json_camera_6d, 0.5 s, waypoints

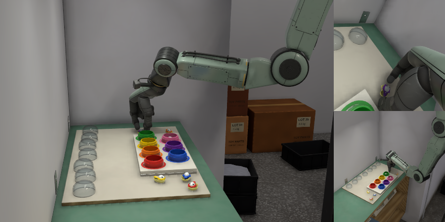R -82 52 1393, 0 96 27, -54 -23 81, 21, tips 19 28 149, 20 84 150, 8 53 89, -13 48 79. Base. Camera 464, 1 -96 -27
{"arm": {"position": [-0.082, 0.052, 1.393], "rotation": [-0.839, 0.148, -0.523, -0.544, -0.229, 0.807], "gripper": 0.021, "thumb": [0.019, 0.028, 0.149], "index": [0.020, 0.084, 0.150], "middle": [0.008, 0.053, 0.089], "ring": [-0.013, 0.048, 0.079]}, "base": [0.000, 0.000, 0.000]}

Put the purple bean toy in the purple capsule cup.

{"arm": {"position": [-0.082, 0.058, 1.394], "rotation": [-0.839, 0.144, -0.524, -0.543, -0.232, 0.807], "gripper": 0.021, "thumb": [0.019, 0.028, 0.149], "index": [0.020, 0.084, 0.150], "middle": [0.008, 0.053, 0.089], "ring": [-0.013, 0.048, 0.079]}, "base": [0.000, 0.000, 0.000]}
